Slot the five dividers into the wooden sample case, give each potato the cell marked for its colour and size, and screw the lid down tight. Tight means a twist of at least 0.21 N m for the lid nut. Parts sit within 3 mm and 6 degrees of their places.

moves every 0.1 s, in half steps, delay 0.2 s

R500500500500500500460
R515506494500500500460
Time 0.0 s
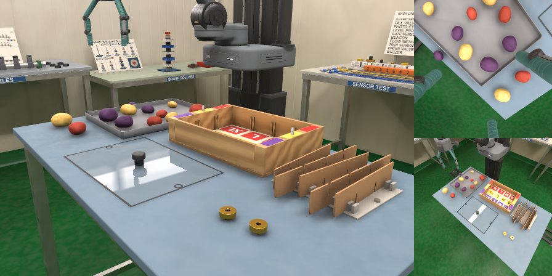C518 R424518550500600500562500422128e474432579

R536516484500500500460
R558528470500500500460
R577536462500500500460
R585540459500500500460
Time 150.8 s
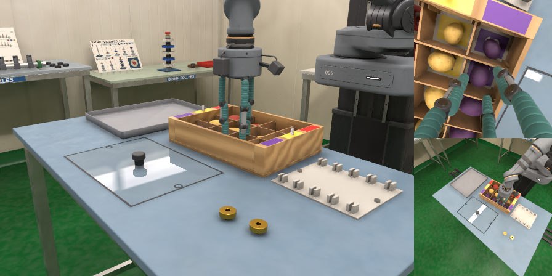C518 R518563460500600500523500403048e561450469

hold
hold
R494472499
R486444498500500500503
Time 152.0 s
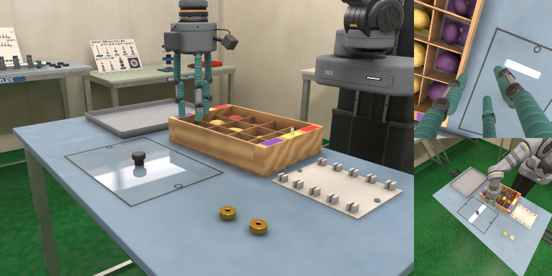C518 R489550455501600501523500403051e545453468

R395540483
R401544483
R425540486
R451532491
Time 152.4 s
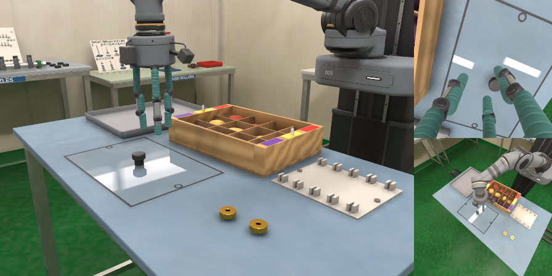C518 R467557452501600501523501403051e524468467

R475516493
hold
hold
hold
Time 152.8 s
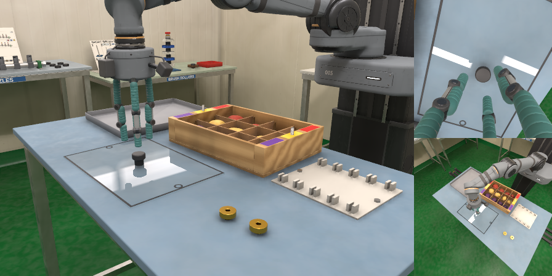C518 R458563450501600500523500403051e513481469

R498502500
hold
R500510500
R502526500
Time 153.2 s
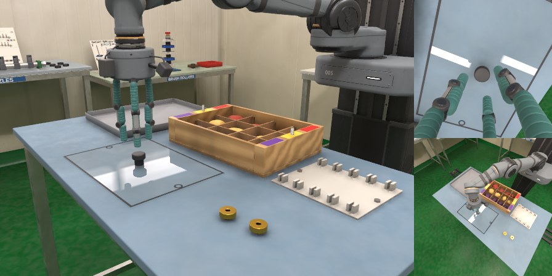C518 R458563450500600500523500403051e513481469

R502538502
R500542502
R500540502e500530496
R500532500
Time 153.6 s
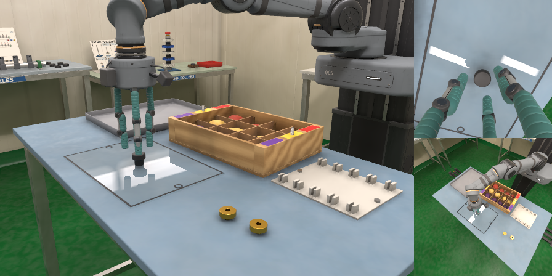C518 R458569450500600500523500403051e513483469

R500522498
hold
hold
hold
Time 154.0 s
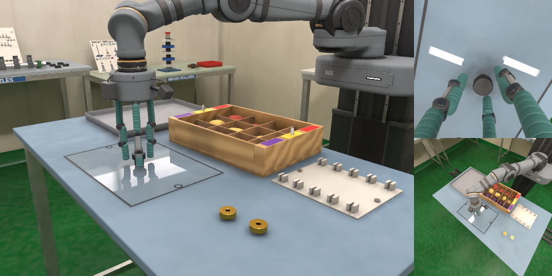C518 R458575450500600500523500403051e513488468

R500500500500498500460
R500502500500498500460
R500502500500500500460
R500500500500500500460
